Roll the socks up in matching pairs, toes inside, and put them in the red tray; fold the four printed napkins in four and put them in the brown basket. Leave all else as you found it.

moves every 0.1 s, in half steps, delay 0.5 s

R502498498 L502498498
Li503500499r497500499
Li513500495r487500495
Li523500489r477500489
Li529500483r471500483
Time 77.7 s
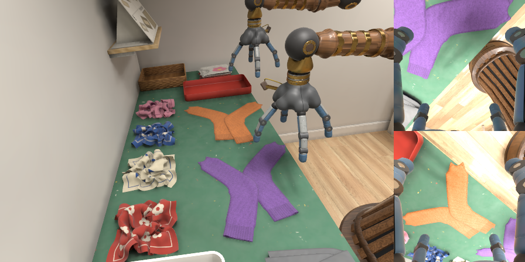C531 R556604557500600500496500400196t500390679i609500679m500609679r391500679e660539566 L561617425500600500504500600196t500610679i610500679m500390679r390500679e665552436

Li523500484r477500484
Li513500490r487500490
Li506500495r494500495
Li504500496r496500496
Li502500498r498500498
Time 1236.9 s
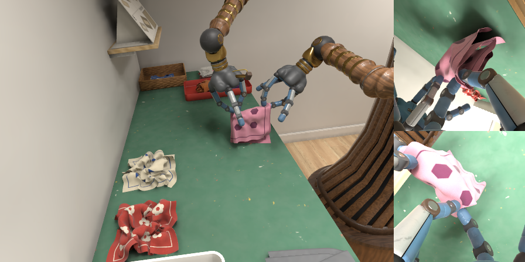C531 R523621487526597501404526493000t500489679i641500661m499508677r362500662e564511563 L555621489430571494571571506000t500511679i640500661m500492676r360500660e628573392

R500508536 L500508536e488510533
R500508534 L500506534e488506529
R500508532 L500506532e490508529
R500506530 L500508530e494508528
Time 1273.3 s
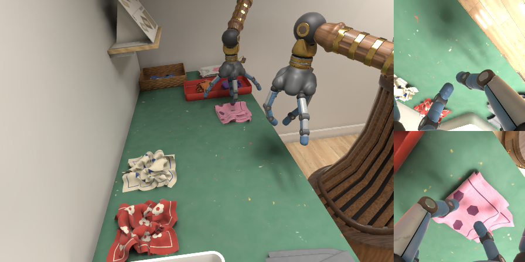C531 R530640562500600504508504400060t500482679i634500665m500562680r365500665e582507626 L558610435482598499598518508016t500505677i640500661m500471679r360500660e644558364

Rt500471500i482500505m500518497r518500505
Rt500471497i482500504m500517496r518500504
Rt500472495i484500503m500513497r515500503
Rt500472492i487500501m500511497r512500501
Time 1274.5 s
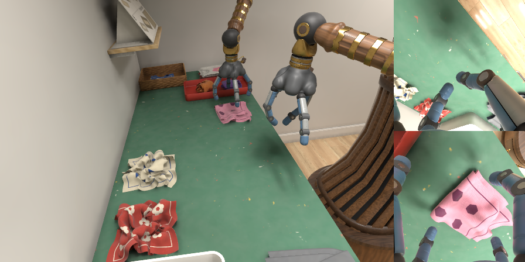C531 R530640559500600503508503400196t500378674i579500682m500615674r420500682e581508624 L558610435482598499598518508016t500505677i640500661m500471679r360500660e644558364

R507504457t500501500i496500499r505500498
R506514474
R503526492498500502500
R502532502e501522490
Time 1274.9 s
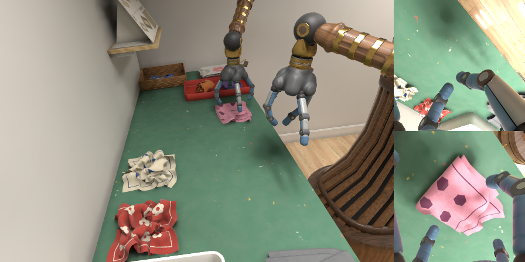C531 R531641548500600502508502400196t500372670i572500681m500622672r427500681e578510618 L558610435483598499598518508016t500505677i640500661m500471679r360500660e644558364

R502530504
R502516502
hold
R502498500
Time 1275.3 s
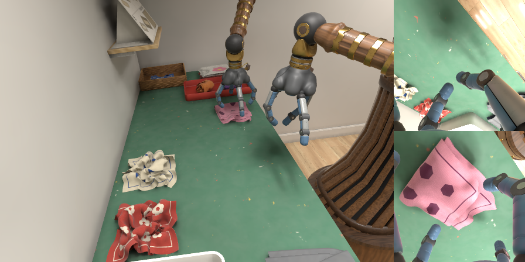C531 R532644541500600501508501400196t500374670i568500679m500625671r433500679e576514614 L558610435482598499598518508016t500505677i640500661m500471679r360500660e644558364

Rt500499500
R502500500
R500508500
R500514500
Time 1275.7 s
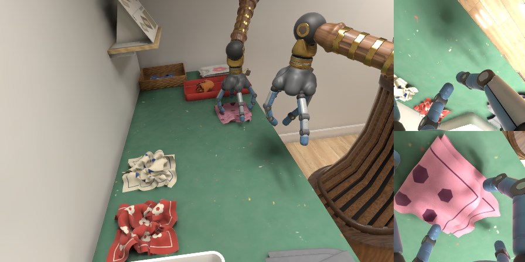C531 R532649541499600500508500400196t500374670i567500679m500625671r433500679e577516613 L558610435482598499598518508016t500505677i640500661m500471679r360500660e644558364

R500518502
R500518502
R500518500500500502500
R500516500
hold
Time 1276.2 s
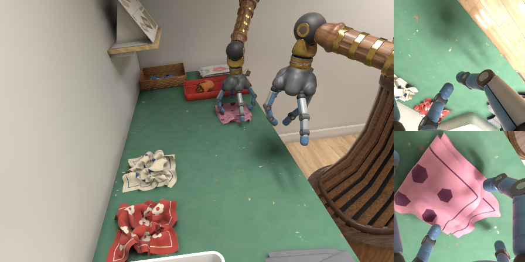C531 R532650541499600500508500400196t500372670i567500679m500625671r433500679e577518613 L558610435482598499598518508016t500505677i640500661m500471679r360500660e644558364

R502504500
R502504494
R503504486
R503504478
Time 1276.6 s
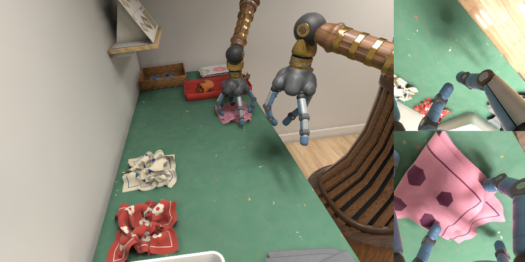C531 R532655541499600500508500400196t500372670i567500679m500625671r433500679e577521611 L558610435482598499598518508016t500505677i640500661m500471679r360500660e644558364

R504504476e491504479
R504504476
R504504474
R504504476
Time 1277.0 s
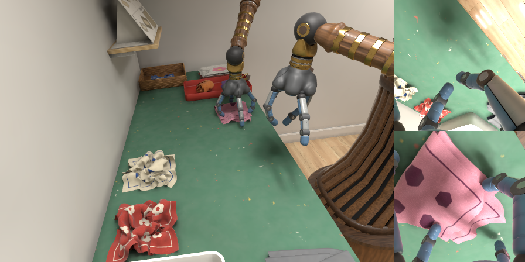C531 R532655540500600500508500400196t500372670i567497679m500625671r433499679e577521610 L558610435482598499598518508016t500505677i640500661m500471679r360500660e644558365

R504504476
R504504476
R504504476
hold
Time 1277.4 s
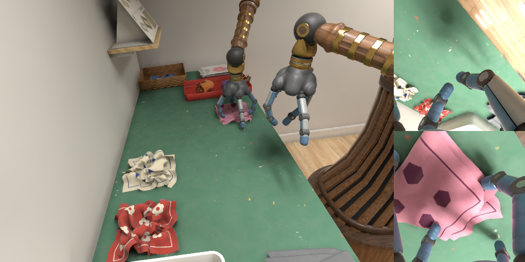C531 R532655536500600501508501400196t500372670i567495678m500625671r433498679e575521606 L558610435482598499598518508016t500505677i640500661m500471679r360500660e644558364

R504504494
hold
hold
hold
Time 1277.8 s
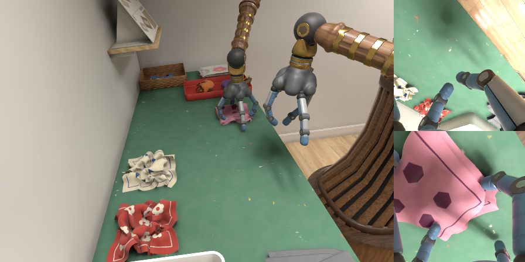C531 R532655531499600501508501400196t500372670i567495678m500625671r433498679e574522603 L558610435482598499598518508016t500505677i640500661m500471679r360500660e644558364

R504488498
R504474498
R502466500e494478502
R502464502500500500500
R502464502500500498500
R502466502
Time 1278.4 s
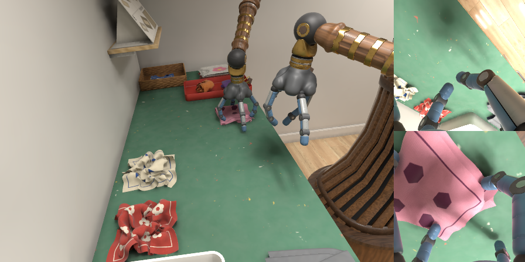C531 R532655530499600500508500400196t500372670i567497679m500625671r433499679e574522603 L558610435482598499598518508016t500505677i640500661m500471679r360500660e644559364

R500478500
hold
hold
hold
